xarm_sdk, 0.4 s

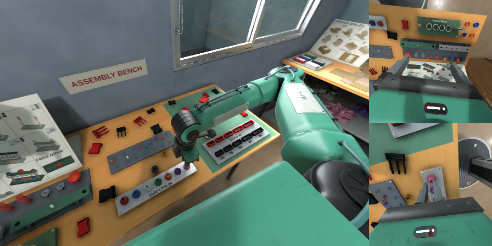R 365 -150 57, -1 0 -100, -100 -3 1, 15. L 386 401 286, -1 0 -100, 0 100 0, 110. Base. Camera 126 -32 570, 61 -28 -74, -42 -91 0
right.set_servo_cartesian([365.3, -149.6, 57.2, 179.5, -0.1, -88.4])
right.set_gripper_position(113)
left.set_servo_cartesian([385.7, 401.0, 286.2, -179.9, -0.5, 180.0])
left.set_gripper_position(850)
base.move(0.0, 0.0, 0.0)

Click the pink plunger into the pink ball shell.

right.set_servo_cartesian([402.1, -116.7, 58.2, 179.9, -0.3, -104.5])
right.set_gripper_position(137)
left.set_servo_cartesian([386.1, 401.3, 285.9, -179.9, -0.5, 180.0])
